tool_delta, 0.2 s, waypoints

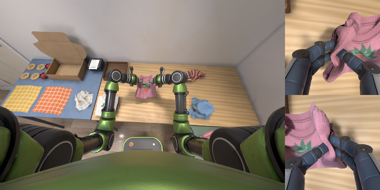R 92 666 437, -17 90 41, 98 18 2, 0, tips 0 -12 144, 12 2 146, -12 3 146. L -43 667 442, 21 89 40, 98 -17 -13, 0, tips 0 13 145, 12 -3 146, -12 -3 147. Base. Head 0 63. Camera 852, 0 89 45, 100 0 0

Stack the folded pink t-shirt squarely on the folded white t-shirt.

R473487469500505500500t500527485i500478487m500478487 L476499468501504502500t500469482i500522487m500524486 B500500500
